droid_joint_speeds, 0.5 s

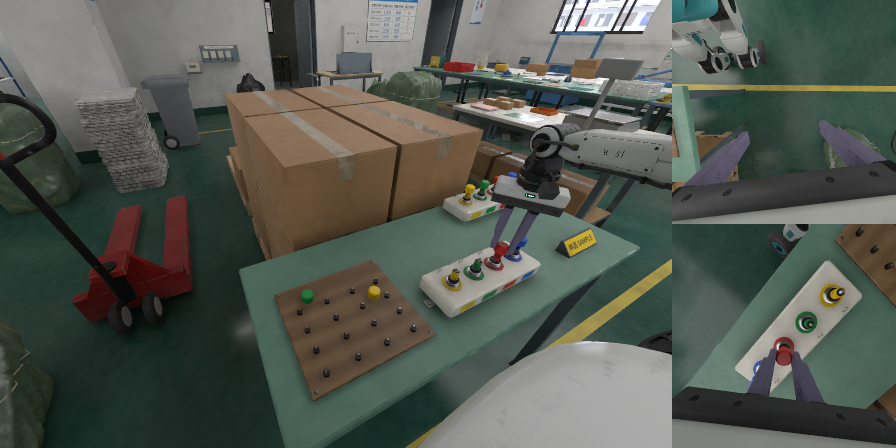R joints 36 101 -49 78 -78 80 -135, 305 -672 104, 0 0 -100, 91 41 0, 28. L joints 141 60 -124 101 -65 97 -144, 417 342 281, 0 0 -100, 0 100 0, 128. Torso joints 351. Base. Camera 141 -50 527, 66 -46 -59, -58 -82 0

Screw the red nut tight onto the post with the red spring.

[0.03, 0.00, -0.03, 0.01, -0.01, -0.01, 2.09, 0.83, 0.00, 0.00, 0.00, 0.00, 0.00, 0.00, 0.00, 0.00, 0.002, 0.000, 0.000, 0.000]
